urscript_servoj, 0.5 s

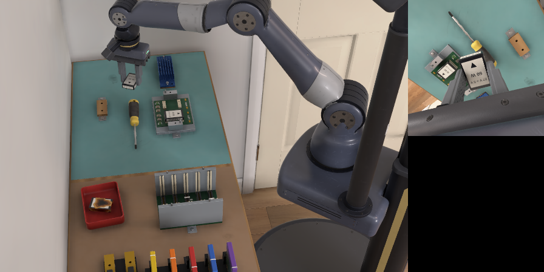R joints -16 53 42 0 85 90, 645 169 176, 0 1 -100, 96 27 1, 36. Torso joints 482. Base. Camera -256 1214 1245, 38 -61 -69, -85 -53 0
servoj([-0.2777, 0.9279, 0.7292, 0.0080, 1.4774, 1.5724])
rq_move(172)
set_torso([0.482])
set_base([0.000, 0.000, 0.0000])

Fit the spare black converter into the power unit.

servoj([-0.2132, 0.8300, 0.8968, 0.0055, 1.4093, 0.7583])
rq_move(255)
